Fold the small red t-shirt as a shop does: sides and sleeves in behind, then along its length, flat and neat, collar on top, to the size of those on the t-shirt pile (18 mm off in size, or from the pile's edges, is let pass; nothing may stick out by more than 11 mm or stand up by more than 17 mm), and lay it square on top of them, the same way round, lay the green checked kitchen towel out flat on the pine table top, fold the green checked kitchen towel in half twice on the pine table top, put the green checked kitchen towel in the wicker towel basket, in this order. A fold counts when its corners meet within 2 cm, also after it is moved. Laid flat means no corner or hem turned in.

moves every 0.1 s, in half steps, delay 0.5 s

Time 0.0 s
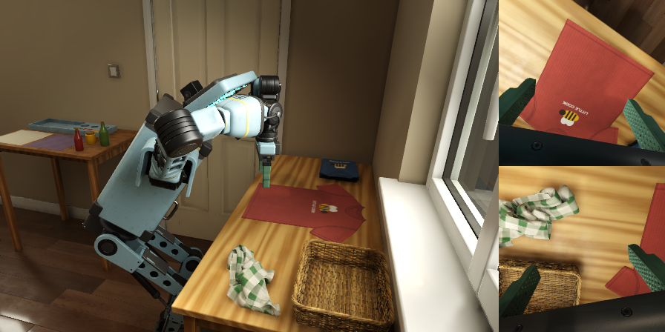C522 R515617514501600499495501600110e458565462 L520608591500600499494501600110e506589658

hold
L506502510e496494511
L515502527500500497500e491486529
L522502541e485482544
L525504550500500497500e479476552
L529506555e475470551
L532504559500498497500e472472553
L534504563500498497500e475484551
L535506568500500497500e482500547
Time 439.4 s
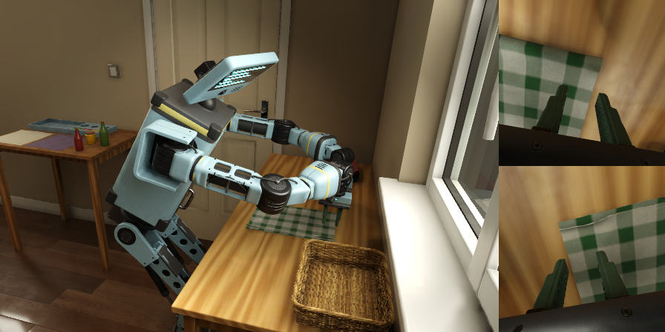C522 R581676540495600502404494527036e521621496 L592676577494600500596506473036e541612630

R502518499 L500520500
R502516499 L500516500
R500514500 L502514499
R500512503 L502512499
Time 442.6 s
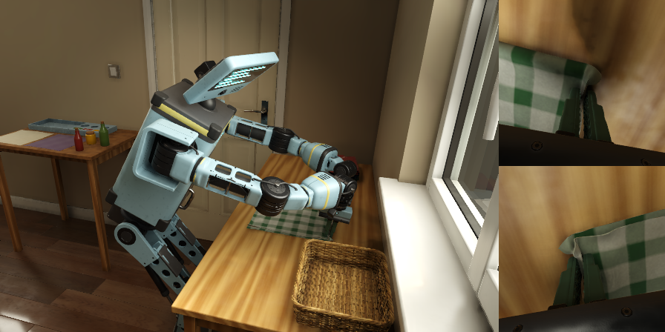C522 R580687539485599504405485527006e521625502 L591686577485599504595515473007e538618619

R493484501499500498500 L494482502
R490476501499500498500 L494476502500500497500
R486470502499500496490 L485472505499500496500
R480466504499500493500 L477468507498500494500e511480562
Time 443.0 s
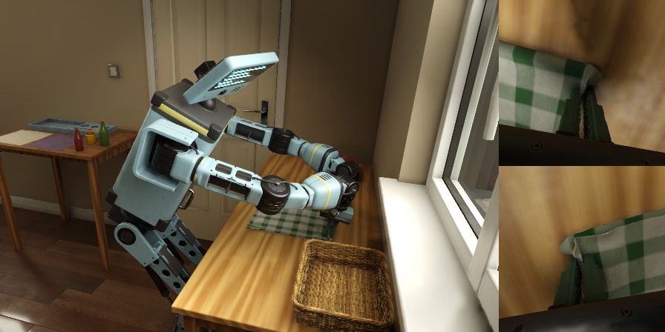C522 R580687539484599505405483527006e521625502 L590686577484599504595517473007e538618619

R470464508498500491500e493492458 L469462510498500491500
R464462507498500491500 L465460512498500491500
R464460507498500491500 L464462510496500493500
R464460507498500494500 L464462510498500494500
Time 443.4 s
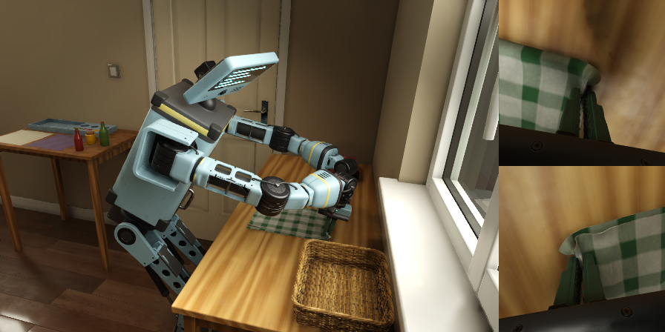C522 R577682539486599504405485527006e520625497 L588681578486599504595515473006e539616627

R464462507498500494500 L464462513499498496500
R462464509 L464462513499498496500
R462466509497500497500 L462466511499500496500
R461468510498500494500e500478482 L462470511499500496500
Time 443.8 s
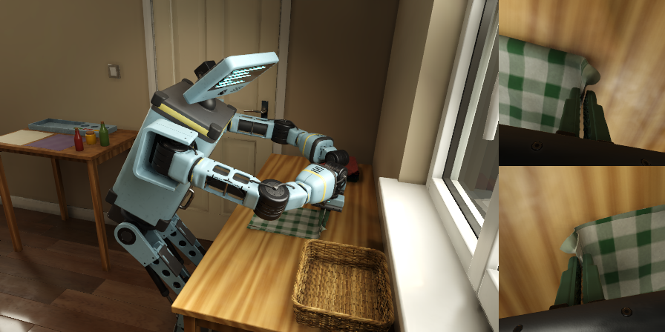C522 R571675541492600503404492527005e518624488 L582674580492600502596508473006e541611641

R458472510498500494500e501470480 L461472513499500496500
R457474508498500494500e500476482 L459472514499500496500
R455476509498500494500e500474484 L456474514500500494500e493482532
R454478511e500468484 L455476515500500494500
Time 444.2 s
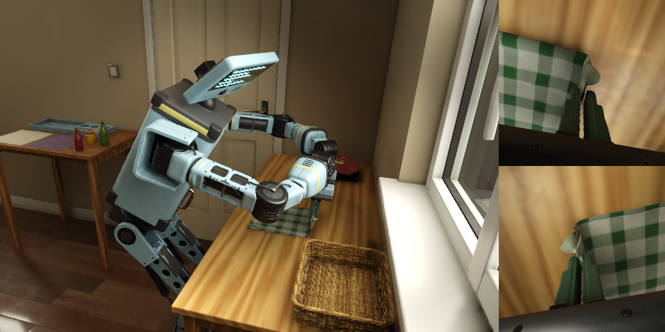C522 R563666543496600501404496527005e517622484 L574665582497600501596503473006e540608651

R454484511497500497500 L458482515499500496500
R455490509498500494500 L458490515499500496500
R457498508498500494500 L458498515499500496500
R457504508497500497500 L459504514499500496500
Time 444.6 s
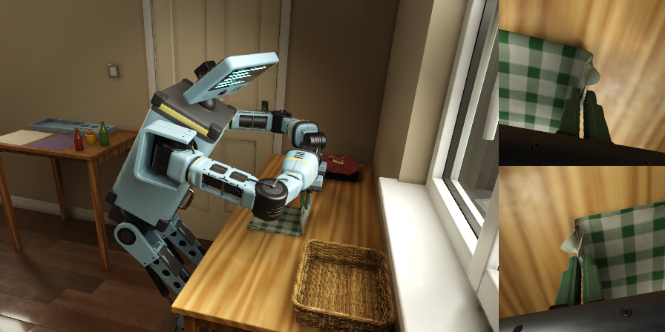C522 R554660546502600500404502527005e517616480 L564659584501600499596499473006e539605658

R458512510497500497500e502490499 L459510514502500496500
R458518510497500497500e503480500 L462516514502500496500
R460520508497500497500e503492503 L464520513499500496500
R462522509497500497500 L464522513499498496500
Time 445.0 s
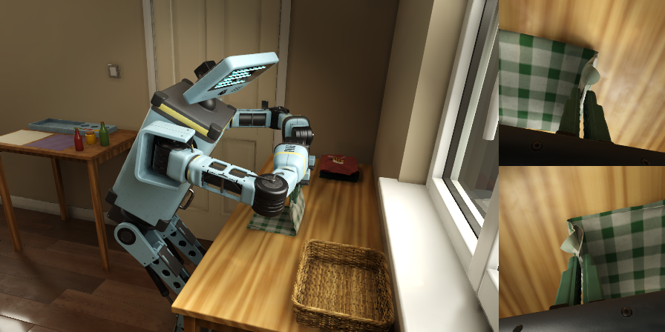C522 R544656549506600499404506527005e517614478 L554655587505600498596494473006e537604664

R464526507497500497500 L465526514500498497500
R466530506497500497500 L469528513502500496500
R468532506497500497500 L472530511502500496500
R475528505496500495500 L477528510500500497500
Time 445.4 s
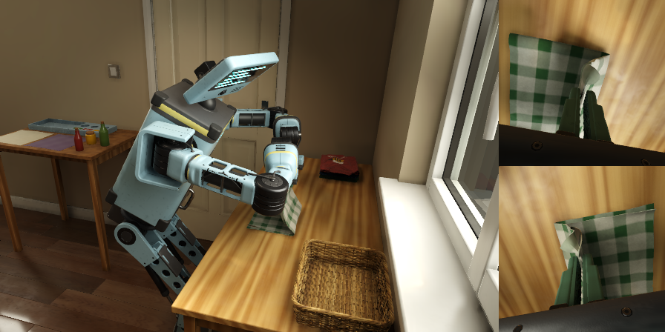C522 R534659552509600498404509527005e517612478 L545658590509600497596491473006e535605668

R486518502497500497500 L488518508500500497500
R494508500 L498508504
hold
hold
